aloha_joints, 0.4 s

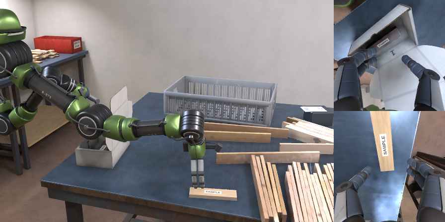R joints 62 53 49 41 -100 86, 459 -787 79, 6 -8 -99, -79 -61 0, 77, tips 0 -48 146, 12 47 146, -12 47 146. L joints -62 17 121 -36 -88 -131, 393 -217 168, 25 -34 -91, 96 -3 27, 55, tips 0 37 145, 12 -35 147, -12 -35 146. Torso joints 530. Base. Camera -373 -1494 717, 65 68 -34, 72 -69 -1
[-1.087, 0.296, 2.109, -0.628, -1.535, -2.278, 0.44, 0.000, 0.037, 0.145, 0.012, -0.035, 0.147, -0.012, -0.035, 0.146, 1.090, 0.917, 0.852, 0.718, -1.754, 1.495, 0.61, 0.000, -0.048, 0.146, 0.012, 0.047, 0.146, -0.012, 0.047, 0.146, 0.530, 0.000, 0.000, 0.000]

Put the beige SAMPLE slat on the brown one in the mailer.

[-1.087, 0.304, 2.114, -0.628, -1.545, -2.286, 0.44, 0.000, 0.036, 0.145, 0.012, -0.036, 0.147, -0.012, -0.036, 0.146, 1.091, 0.919, 0.860, 0.719, -1.761, 1.502, 0.62, 0.000, -0.048, 0.146, 0.012, 0.047, 0.146, -0.012, 0.047, 0.146, 0.520, 0.000, 0.000, 0.000]
